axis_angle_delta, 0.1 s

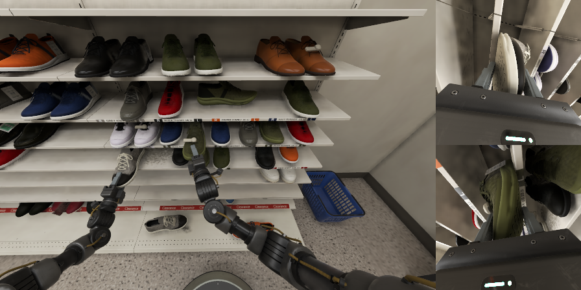R 623 113 888, 94 35 5, 4 2 -100, 55. L 591 507 730, 99 2 10, -10 -1 99, 53. Base. Head 0 42. Camera 135 1 1374, 74 0 -67, 0 -100 0

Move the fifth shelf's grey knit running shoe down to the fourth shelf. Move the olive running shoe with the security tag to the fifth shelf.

right position: 4.3 0.0 0.1; rotation: -0.03 -0.98 -0.21 0.6; gripper: 4.5
left position: 4.5 0.0 0.1; rotation: 0.05 -0.96 0.28 0.6; gripper: 4.3
base: 0.0 0.0 0.0
head: 0.1 0.0
